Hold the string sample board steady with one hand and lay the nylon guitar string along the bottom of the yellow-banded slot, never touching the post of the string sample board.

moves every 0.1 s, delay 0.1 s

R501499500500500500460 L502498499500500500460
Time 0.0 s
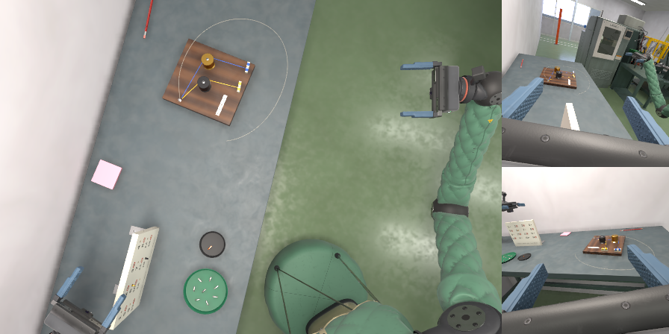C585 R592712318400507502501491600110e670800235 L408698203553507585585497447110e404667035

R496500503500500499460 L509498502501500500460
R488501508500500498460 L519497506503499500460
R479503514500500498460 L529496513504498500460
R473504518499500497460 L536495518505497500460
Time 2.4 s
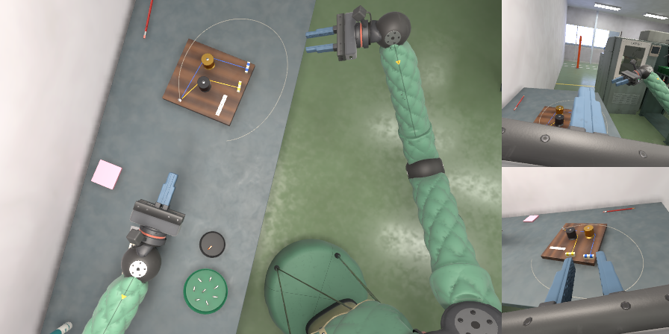C585 R528727361407536501500497600030e638779272 L451694273533495594594510468000e380699103

R462510525500501494500e465482519 L508515551494493501500e500480561
R462510524500501494500e465481518 L508519549493493501500
R462511524500501495500e464481516 L508524545492493501500
R462512524499501495500e462479515 L510529543490493501500
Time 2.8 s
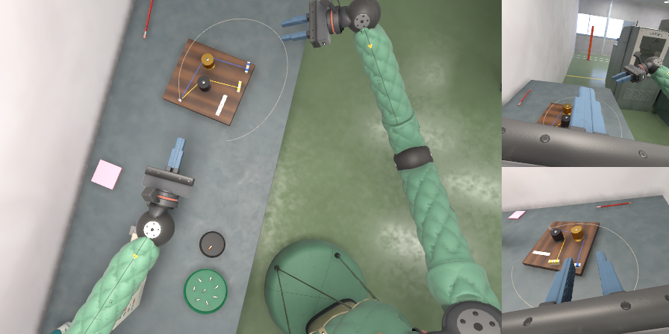C585 R513732370409542501500497600030e625771279 L454702291525504597596509475000e381690126

R463513524499501495500e462478514 L511534539489492500500
R462513524500501494500e460476514 L512538537488491500500
R464515523500501494500e460475513 L513542531488491500500
R464515523500501495500e459473512 L515543527487491499500
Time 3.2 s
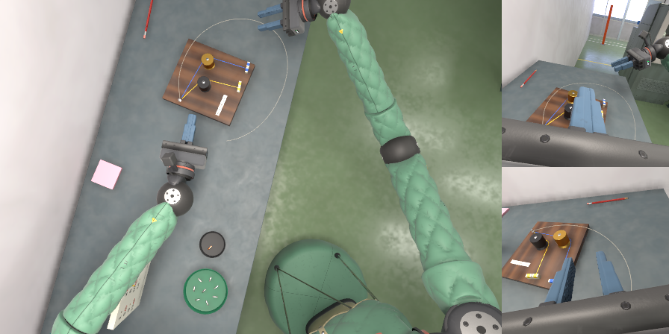C585 R498738381413550501501499600030e611763285 L459718307514520597599506485000e386683147

R464517523499501495500e457471511 L517546522486491499500
R465518522499501495500e456469510 L517547518485491499500
R465520521500501495500e454467508 L519549514485491498500
R467522521500501496500 L520548512485490498500
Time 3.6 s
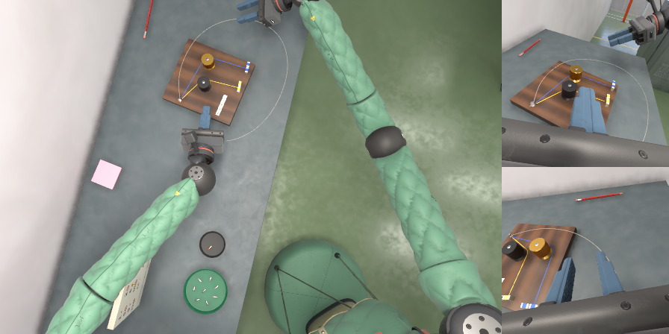C585 R483747391417555501501500600030e595752289 L465738316502539592600502497000e394679166

R472523517 L519545508485490498500
R478521513 L517538505487492499500
R485519509 L514531502489493499500
R490515506 L510523500492495499500
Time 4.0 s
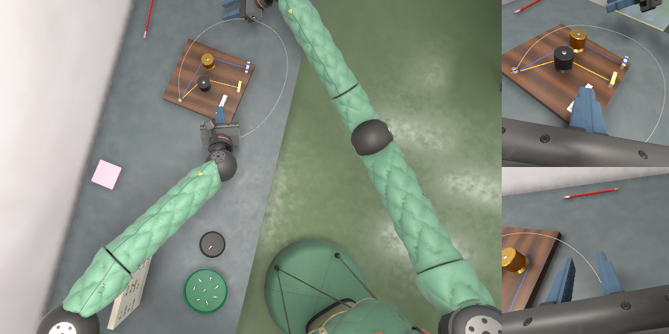C585 R473756398418557501501501600030e584743290 L472756319493555583600501509000e403678181

R494510502 L507513499495497499500
hold
L501499499
hold
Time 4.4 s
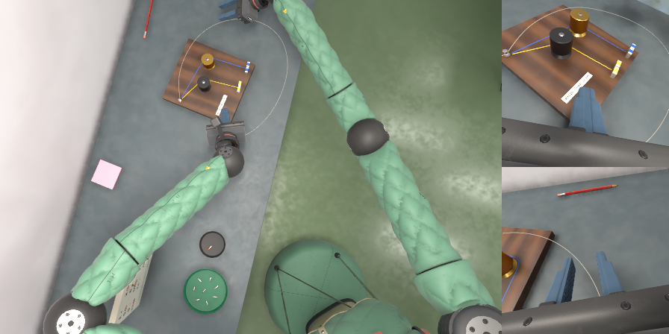C585 R471759399418557501502500600030e582742289 L474759319491559580599500511000e405678184

hold
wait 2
L500498498
hold
hold
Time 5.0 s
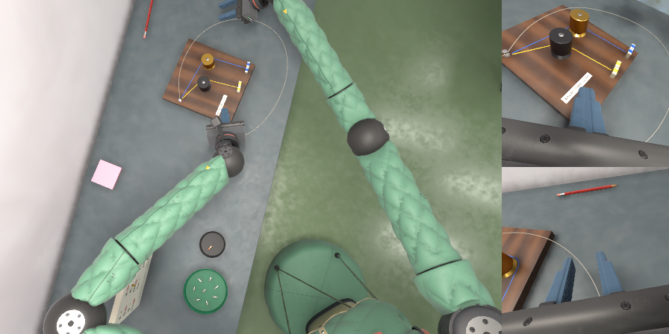C585 R471759399418557501502500600030e582742289 L474759319491559580599500511000e405678184

hold
R501505498 L500505500499500500500
R501513498 L499513500498499500500
R501518498 L499516500497499499500
R501517498 L500514500
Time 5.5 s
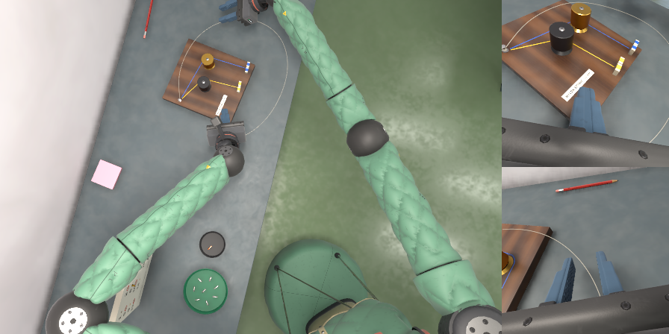C585 R471764399418557501502500600030e581743289 L474764319490561579599500512000e406680185

R501515497501500499500 L501510499498500500500
R501512497 L501508498
R502508498 L501503499499500500500
R502507498
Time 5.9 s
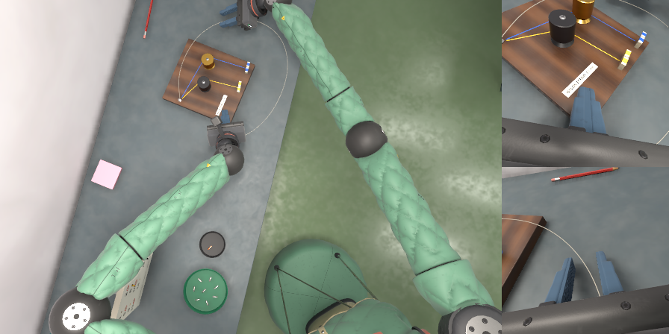C585 R471771399418558502502499600030e581745288 L474766319490562578599500512000e406681186

L500503499
hold
hold
R500499499500501500469
hold
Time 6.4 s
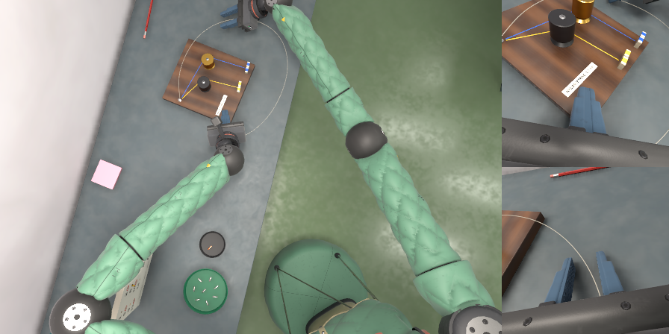C585 R471772399418558502502500600031e581745288 L474766319491562578599500512000e406681186

hold
R501498499
hold
hold
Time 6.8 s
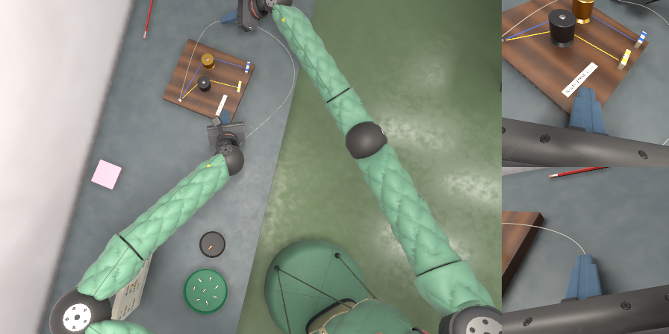C585 R471772399418558502502500600000e581745288 L474766319491562578599500512000e406681186

R501488498500499500500
R502477498
R504466497501498499500
R507463495501498498500e494483505
